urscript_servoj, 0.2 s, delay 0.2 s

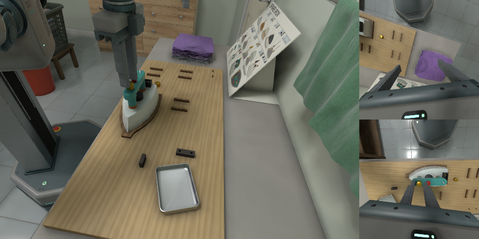R joints -18 110 36 126 115 -92 80, 407 -419 169, 0 0 -100, 57 82 0, 30. L joints 119 5 -99 61 -61 98 -124, 660 -14 263, 0 0 -100, 0 100 0, 128. Torso joints 539. Base. Camera 394 -882 448, 24 69 -68, 96 -28 6
servoj([-0.3123, 1.9195, 0.6341, 2.1935, 2.0112, -1.6081, 1.3954]) # right
rq_move(196) # right
servoj([2.0804, 0.0904, -1.7324, 1.0724, -1.0731, 1.7173, -2.1638]) # left
rq_move(0) # left
set_torso([0.539])
set_base([0.000, 0.000, 0.0000])

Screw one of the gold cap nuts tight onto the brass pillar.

servoj([-0.3989, 1.8886, 0.7430, 2.1918, 1.9982, -1.6512, 0.3968]) # right
servoj([2.0790, 0.0917, -1.7330, 1.0759, -1.0739, 1.7149, -2.1622]) # left
set_torso([0.540])
set_base([0.000, 0.000, 0.0002])
